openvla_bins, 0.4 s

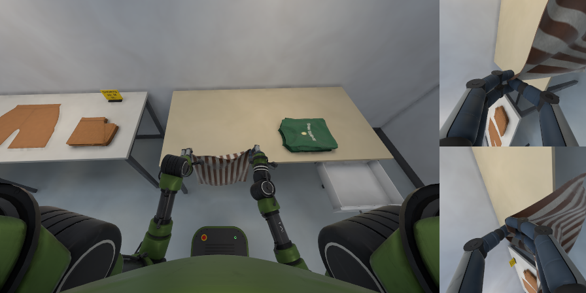R 171 28 783, -2 -33 94, -13 94 33, 0, tips 0 -7 143, 12 -2 144, -12 3 146. L -154 36 779, -2 -43 90, 15 89 43, 0, tips 0 2 141, 12 -6 145, -12 -2 143. Base. Head 0 57. Camera 1785, 0 -54 -84

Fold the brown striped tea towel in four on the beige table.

128 116 110 128 128 128 0 128 128 128 128 128 128 128 128 128 128 116 110 128 128 128 0 128 128 128 128 128 128 128 128 128 128 128 128 128 128
